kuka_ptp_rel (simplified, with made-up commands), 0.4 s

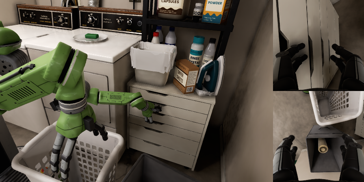R joints -14 82 31 5 110 160 44, 662 -52 862, 0 0 -100, 17 99 0, 126, tips 18 -74 147, 18 74 147, -18 74 147, -18 -74 147. L joints 25 54 5 26 137 61 -132, 714 592 531, 36 56 -75, -8 -78 -62, 73, tips 18 44 147, 18 -45 147, -18 -40 147, -18 45 146. Torso joints 351. Camera 912 -304 1249, -31 81 -51, 93 37 3

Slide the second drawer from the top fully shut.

R: PTP_REL {A1 0.13, A2 -0.22, A3 0.40, A4 -0.15, A5 0.01, A6 0.05, A7 -0.11}
L: PTP_REL {A1 -3.25, A2 -4.23, A3 5.06, A4 3.43, A5 -2.86, A6 6.23, A7 -0.68}
L: GRIP(79.7)
L: SET_thumb({thumb_x 0.0, thumb_y 4.9, thumb_z 0.0})
L: SET_index({index_x 0.0, index_y -4.1, index_z 0.0})
L: SET_middle({middle_x 0.0, middle_y -5.1, middle_z 0.0})
L: SET_ring({ring_x 0.0, ring_y 4.3, ring_z -0.3})
